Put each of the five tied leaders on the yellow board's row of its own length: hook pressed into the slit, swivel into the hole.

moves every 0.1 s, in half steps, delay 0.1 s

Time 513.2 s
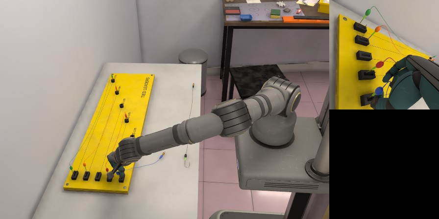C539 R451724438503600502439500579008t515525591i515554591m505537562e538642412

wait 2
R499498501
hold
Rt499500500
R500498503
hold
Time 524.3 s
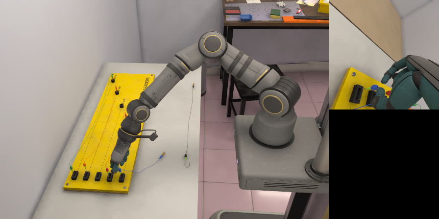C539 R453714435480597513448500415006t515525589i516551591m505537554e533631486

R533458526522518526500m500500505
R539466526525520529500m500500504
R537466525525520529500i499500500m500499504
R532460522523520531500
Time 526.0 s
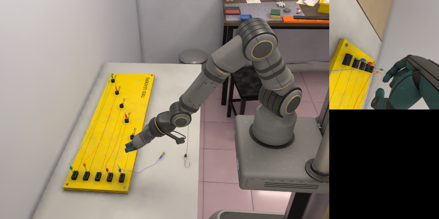C539 R466699445453572551426500432007t515525590i515554591m505536562e555602441

B474500500
B464501500
B464501500
B475500500
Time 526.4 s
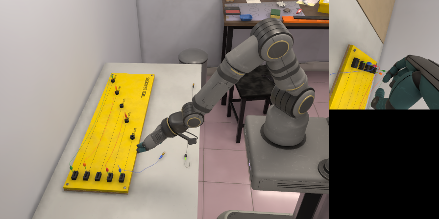C539 R478699444453572551426500432007t515525590i515554591m505536562e564602440

hold
hold
hold
hold
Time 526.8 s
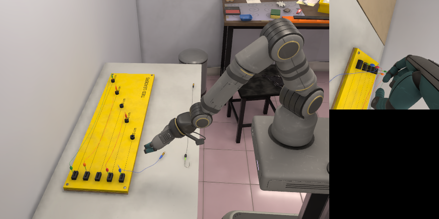C539 R481699444453572551426500433007t515525590i515554591m505536562e570602439

hold
hold
hold
R502504507494508500500
R504508513490516499500
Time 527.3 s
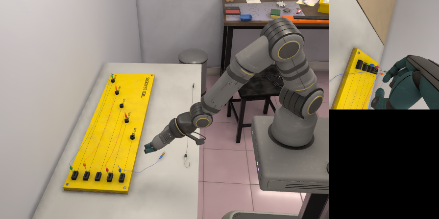C539 R482699444453572551426500432007t515525590i515554591m505536562e571602439

R509516525480532498500
R513522535470546496500
R516526544463556495500
R518530548460562495500
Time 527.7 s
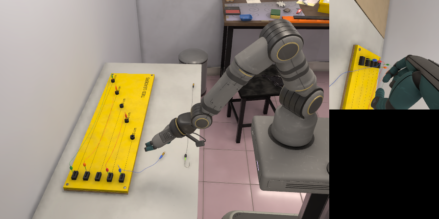C539 R483701447462578550417494445007t515525590i515554591m505536562e570603438

R517532549460564495500
R518532551459564497500
R518532551457564495500
R519532552457564495500
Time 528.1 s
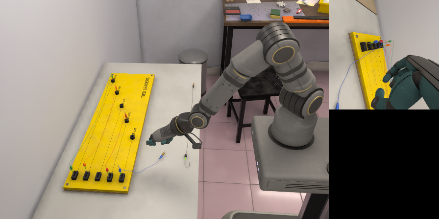C539 R487707455481589541403488481007t515525590i515554591m505536562e567604438

R519532552459564494500
R519534552459564494500
R519538549463560495500
R516546544466554495500
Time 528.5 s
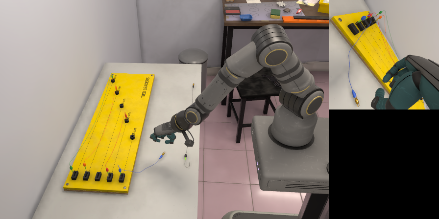C539 R491713463496598521403491521007t515525590i515554591m505536562e564606438

R513558532474540498500
R509566522482526499500
R506562514490514499500
R502548507
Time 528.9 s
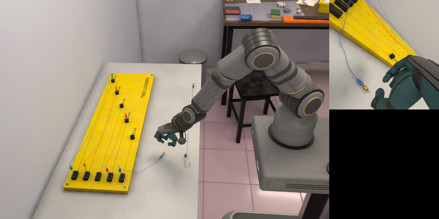C539 R493722468502600505412499547007t515525590i515554591m505536562e558610442

R500528503
hold
R500504500
hold
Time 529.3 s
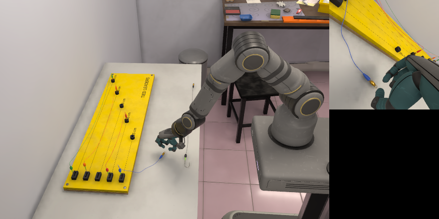C539 R494729469502600503413500549007t515525590i515554591m505536562e553613445

hold
hold
R492508500
R482518499
R473530496
